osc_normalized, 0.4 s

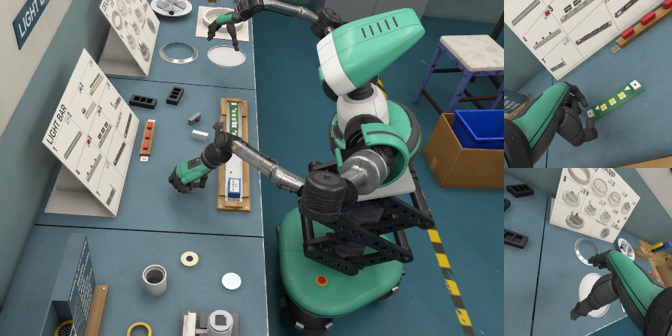R 529 -437 922, -1 0 -100, 86 -51 -1, 96, tips 15 -12 123, 21 106 124, 4 106 125, -13 107 122, -28 104 102. L 609 189 793, -1 1 -100, -99 -11 1, 13, tips 17 -27 107, 17 -67 108, 6 -43 74, -10 -40 66, -21 -39 60. Base. Camera 569 1168 1852, -10 -71 -69, -99 2 12

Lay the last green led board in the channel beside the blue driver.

[0.000, 0.000, 0.000, 0.000, 0.000, 0.000, -1.00, 0.000, 0.000, 0.000, 0.000, 0.000, 0.000, 0.000, 0.000, 0.000, 0.000, 0.000, 0.000, 0.000, 0.000, 0.000, -0.006, 0.000, -0.094, 0.001, 0.003, 0.016, 0.90, 0.000, -0.023, 0.000, 0.007, 0.042, 0.000, 0.000, 0.000, 0.000, 0.000, 0.000, 0.000, 0.000, 0.000, 0.000, 0.000, 0.000, 0.000]
